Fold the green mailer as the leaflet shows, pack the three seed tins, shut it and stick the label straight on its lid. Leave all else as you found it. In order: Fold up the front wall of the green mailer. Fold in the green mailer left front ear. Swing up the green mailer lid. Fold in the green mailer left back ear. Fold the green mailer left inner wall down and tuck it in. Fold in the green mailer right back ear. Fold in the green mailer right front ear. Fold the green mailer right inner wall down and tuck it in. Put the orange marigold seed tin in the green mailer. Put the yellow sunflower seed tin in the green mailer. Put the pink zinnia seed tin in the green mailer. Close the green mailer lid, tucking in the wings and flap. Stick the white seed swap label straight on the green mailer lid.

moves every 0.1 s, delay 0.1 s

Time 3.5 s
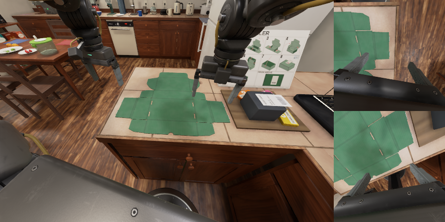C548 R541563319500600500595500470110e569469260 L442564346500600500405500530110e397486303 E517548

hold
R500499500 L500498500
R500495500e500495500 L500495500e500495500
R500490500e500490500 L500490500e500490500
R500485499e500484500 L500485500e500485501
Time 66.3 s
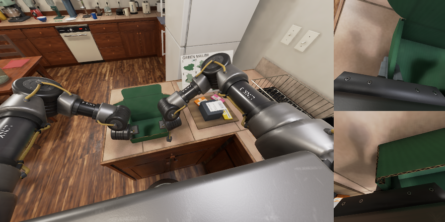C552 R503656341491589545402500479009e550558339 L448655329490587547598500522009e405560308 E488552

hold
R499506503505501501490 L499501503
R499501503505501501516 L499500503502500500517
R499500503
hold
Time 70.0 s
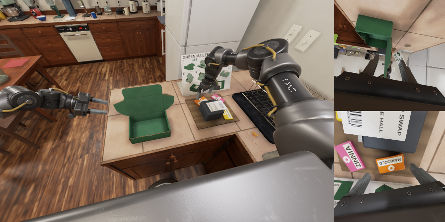C552 R570643391500600500415500448110e587547337 L424613341582553521479493598056e354555264 E488552

R499532498500502500500
R500526500 L500500501
R500519500
R500512499
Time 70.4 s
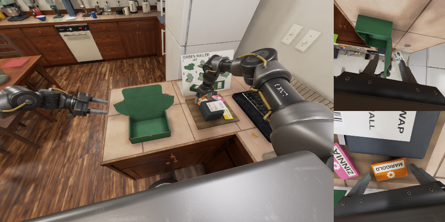C552 R569653390500600500414500449110e585555337 L424613341582553521479493598056e354554263 E488552

R500506500
R500502500
hold
R500499500500500500470
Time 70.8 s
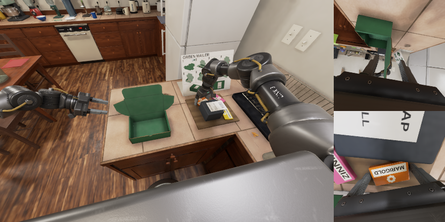C552 R569656390500600500414500449110e584557337 L424613341582553521479493598056e354554263 E488552

R500500500
hold
hold
hold
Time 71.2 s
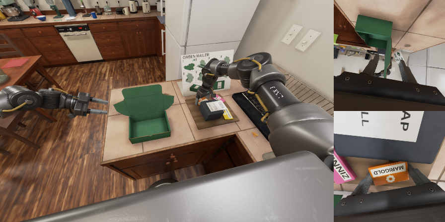C552 R569656390500600500414500449093e584557337 L424613341582553521479493598056e354554263 E488552

hold
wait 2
R500472500
R499444499
R497429496500503500500
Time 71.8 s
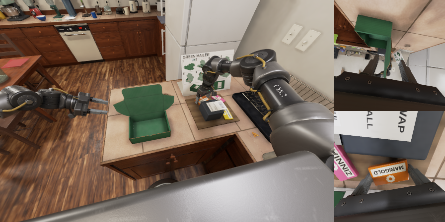C553 R569645390500600501414501449093e587549336 L424613341582553521479493598056e354554263 E488552

R491436489499508500500
R476457475499519500500
R460480461499529500500
R452496454499535500500e504494498
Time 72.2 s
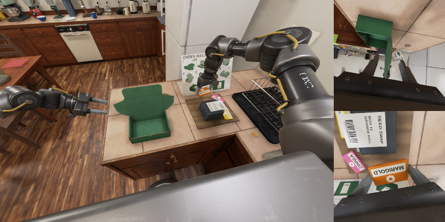C552 R557626379500600501402501478093e594537334 L424613341582553521479493598056e354554264 E488552

R451501452499537500500e495496501
R450503451499536501500e488495503
R450503450499536501500e480498505
R449503449499536500500e475497506
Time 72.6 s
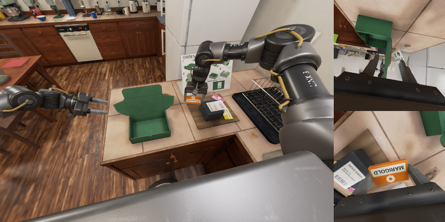C552 R537628359500600501405500531093e589535335 L424613341582553521479493598056e354554264 E488552

R449504450499537500500e466499507
R450504452499536500500e462502507
R448504454499537500500e455503506
R443503462500536500500e443498503
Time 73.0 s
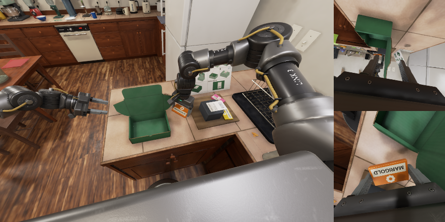C552 R518629342500600500428500570093e573536338 L424613341582553521479493598056e354555263 E488552

R438502473500536500500e438499500
R434501482500536500500e435505496
R432502487499534500500e435504491
R432502489500522501500e434498485
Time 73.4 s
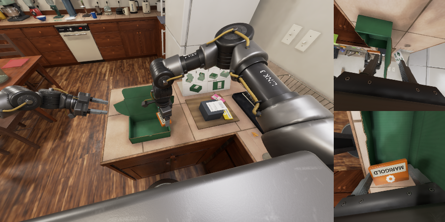C552 R491630333501600500472501596093e546536337 L424613341582553521479493598056e354554263 E488552

R434504490e435500480
R438513491
R448527493
R468546497
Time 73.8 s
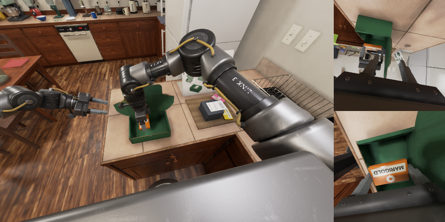C552 R463638329500600500479500598093e521541328 L424613341582553521479493598056e354555264 E488552

R488558501
R500550503
R503533502
R503517501
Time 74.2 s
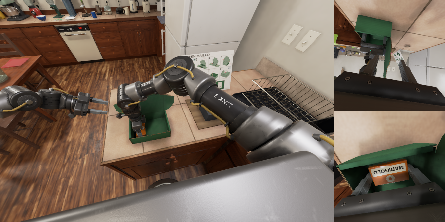C552 R461655330500600500479500598093e515556325 L424613341582553521479493598056e354554263 E488552

R501509499500500500510
R500504500500500500509
hold
hold
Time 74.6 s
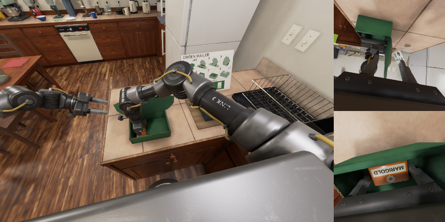C552 R462658330500600500479500598103e515558325 L424613341582553521479493598056e354555264 E488552

hold
hold
hold
hold
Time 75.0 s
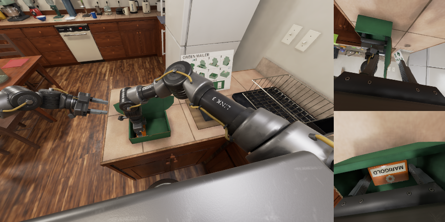C552 R462658330500600500479500598102e515558325 L424613341582553521479493598056e354555264 E488552

hold
hold
R501485500
R501469499
R500456499
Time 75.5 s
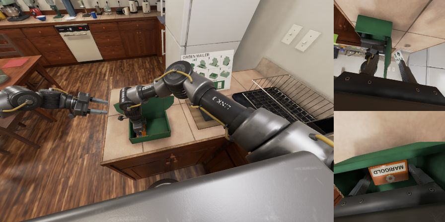C552 R462652330499600500479500598102e516554326 L424613341582553521479493598056e354555263 E488552

R503450498
R515448498
R530452500
R547469504499501499500e546473518
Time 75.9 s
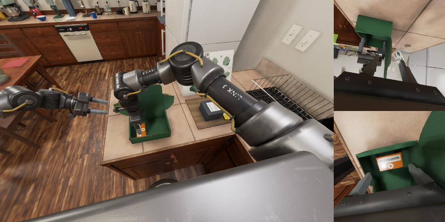C552 R468631329500600501479499598102e525539330 L424613341582553521479493598056e355555264 E488552

R559488509e554485519
R564499511499502500500
R564502511500502500500
R564501511500502499500
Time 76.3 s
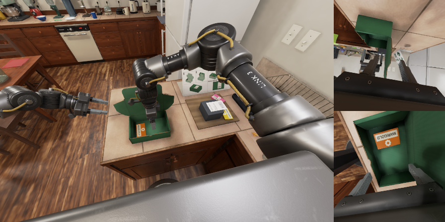C552 R489628332499600500481500598102e549535337 L424613341582553521479493598056e354555263 E488552

R564501511500502499507e562497506
R562500512499502500500e561496501
R562500514499502500500e561498497
R562500515e559498493
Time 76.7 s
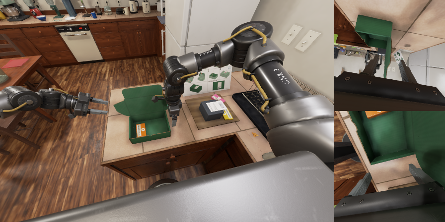C552 R516628338499600500483500599109e575534338 L424613341582553521479493598056e354555264 E488552

R563500516500502499500e558497489
R562500517500502499500e555499486
R562499517500502500500e555500482
R561499517500502500500e551500480
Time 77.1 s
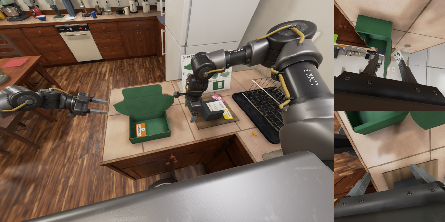C552 R545628345500600500486500599109e599534332 L424613341582553521479493598056e354554263 E488552

R562499517500502500500e546500478
R561499517500502499500
R561499517500502499500
R562499517501502499500
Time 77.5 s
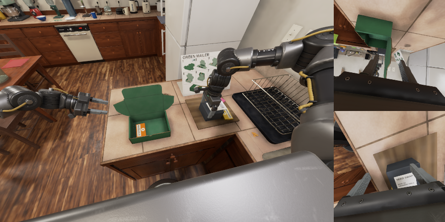C552 R571628352500600499489501599109e618535322 L424613341582553521479493598056e354555263 E488552

R561499517501502500500
R562502517500502500500e525502480
R558508516500502500500
R544527513
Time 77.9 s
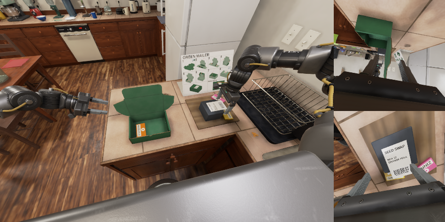C552 R594628358499600499491501600109e629536313 L424613341582553521479493598056e354555264 E488552

R528542508
R514533504
R504514502
hold
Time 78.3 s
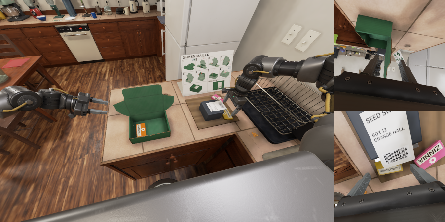C552 R604641361499600499492500600109e630543313 L424613341582553521479493598056e354554263 E488552

hold
hold
hold
R504515497
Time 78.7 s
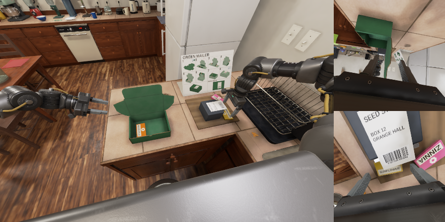C552 R604641361500600500492500600109e630543313 L424613341582553521479493598056e354555264 E488552

R506528494
R505531495500499500500
R502526498
R500519500
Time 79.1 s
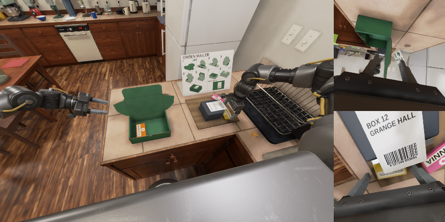C552 R606653359500600500491500600109e629549314 L424613341582553521479493598056e354555263 E488552

R500512500
R500506500
hold
hold
